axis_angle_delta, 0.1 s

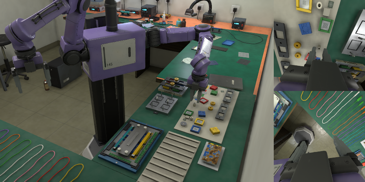R 365 -459 1090, 0 0 -100, 0 -100 0, 94. L 465 273 850, 0 0 -100, -83 -55 0, 25. Base. Camera 1260 -489 1563, -75 40 -53, 47 88 -1

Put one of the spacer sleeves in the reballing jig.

right position: 0.0 0.0 0.0
left position: 0.0 0.0 -0.4
base: 0.0 0.0 0.0
